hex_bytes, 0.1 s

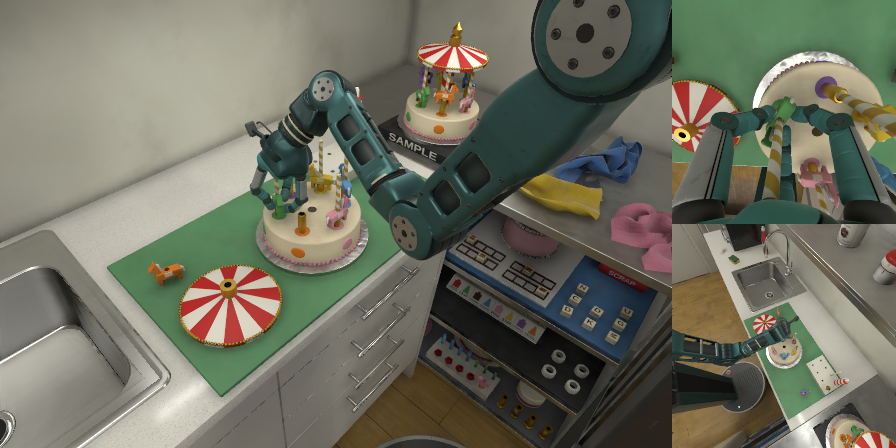R -93 540 674, -12 99 9, 94 9 33, 19, tips 0 -20 153, 15 9 152, -13 8 152. Base. Camera 654, 2 66 75, 100 -2 0

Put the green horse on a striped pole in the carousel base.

800800800800800800DA68007F37FC80F8077FB7ED806800800800800
